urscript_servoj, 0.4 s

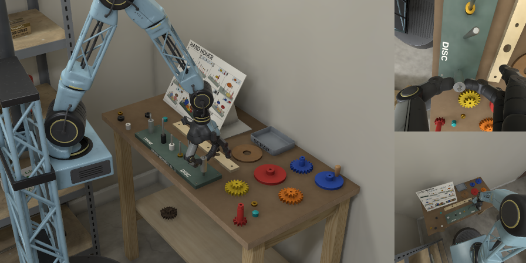R joints 22 19 1 133 2 26 -38, 500 -163 79, 4 1 -100, 97 26 4, 18, tips 0 -24 157, 30 95 176, 0 17 160, -30 94 176. Torso joints 496. Base. Camera -333 -1745 1321, 39 76 -53, 89 -46 0
servoj([0.3839, 0.3352, 0.0181, 2.3195, 0.0350, 0.4483, -0.6578])
rq_move(225)
set_thumb([0.000, -0.024, 0.157])
set_index([0.030, 0.095, 0.176])
set_middle([0.000, 0.017, 0.160])
set_ring([-0.030, 0.094, 0.176])
set_torso([0.496])
set_base([0.000, 0.000, 0.0000])

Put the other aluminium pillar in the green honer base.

servoj([0.3853, 0.3835, 0.0198, 2.3278, 0.0360, 0.3883, -0.6601])
rq_move(250)
set_thumb([0.000, -0.017, 0.154])
set_middle([0.000, 0.007, 0.155])
set_base([0.000, 0.000, -0.0001])
